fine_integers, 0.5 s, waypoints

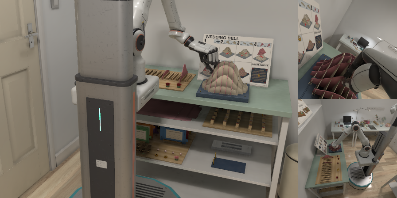R 538 -310 880, 1 -33 -94, -9 -94 33, 0, tips 22 58 176, 23 77 178, 9 64 89, -14 61 80, -31 60 72. Base. Camera -1278 -541 1372, 89 29 -35, 32 -95 2
53836,-31001,88049,28056,-1171,399,0,2156,5841,17640,2344,7657,17816,920,6432,8874,-1415,6094,7965,-3110,5959,7212,0,0,0

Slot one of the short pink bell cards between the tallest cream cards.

53812,-31099,87711,27990,-1191,399,0,2123,5604,17662,2327,7780,17822,916,6434,8864,-1434,6132,7940,-3056,5957,7210,-1,4,-4
